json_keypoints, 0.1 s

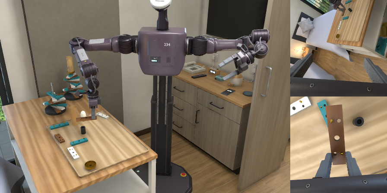R 348 -383 159, 3 -5 -100, -94 -34 -1, 29. L 387 333 473, 20 -84 -50, -55 33 -77, 110. Base. Camera 1786 101 951, -91 -11 -41, -12 99 0
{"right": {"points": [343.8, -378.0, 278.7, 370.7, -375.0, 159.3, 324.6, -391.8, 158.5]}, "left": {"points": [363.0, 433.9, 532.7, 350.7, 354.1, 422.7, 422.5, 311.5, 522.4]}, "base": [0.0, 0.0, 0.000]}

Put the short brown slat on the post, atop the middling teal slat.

{"right": {"points": [311.8, -415.0, 292.3, 323.6, -418.6, 172.5, 304.3, -424.2, 172.5]}, "left": {"points": [363.2, 434.0, 532.8, 350.8, 354.3, 422.7, 422.6, 311.6, 522.2]}, "base": [0.1, 0.0, 0.000]}
